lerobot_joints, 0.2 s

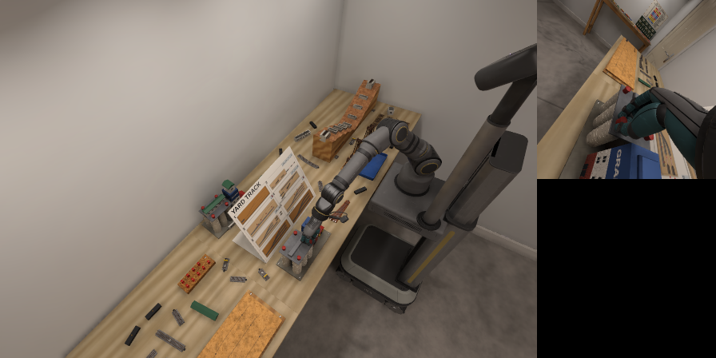R joints -39 39 35 84 -25 24 6, 277 533 135, -3 5 -100, 28 96 4, 6, tips 13 30 105, 18 50 105, 4 47 105. Torso joints 572. Base. Camera 50 980 1091, 44 -48 -76, -80 -60 -8
{"j1.pos": -39.1, "j2.pos": 39.2, "j3.pos": 34.5, "j4.pos": 84.4, "j5.pos": -24.8, "j6.pos": 24.1, "j7.pos": 6.0, "grip.pos": 8, "thumb_x.pos": 12.6, "thumb_y.pos": 29.8, "thumb_z.pos": 105.0, "index_x.pos": 18.0, "index_y.pos": 49.8, "index_z.pos": 105.5, "middle_x.pos": 3.7, "middle_y.pos": 47.5, "middle_z.pos": 105.3, "t1.pos": 571.8, "forward.pos": 0.0, "left.pos": 0.0, "turn_left.pos": 0.0}

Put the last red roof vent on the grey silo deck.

{"j1.pos": -39.1, "j2.pos": 39.2, "j3.pos": 34.5, "j4.pos": 84.4, "j5.pos": -24.8, "j6.pos": 24.0, "j7.pos": 6.0, "grip.pos": 10, "thumb_x.pos": 12.6, "thumb_y.pos": 28.8, "thumb_z.pos": 104.9, "index_x.pos": 17.9, "index_y.pos": 50.9, "index_z.pos": 105.5, "middle_x.pos": 3.7, "middle_y.pos": 48.5, "middle_z.pos": 105.4, "t1.pos": 571.8, "forward.pos": 0.0, "left.pos": -0.1, "turn_left.pos": 0.0}
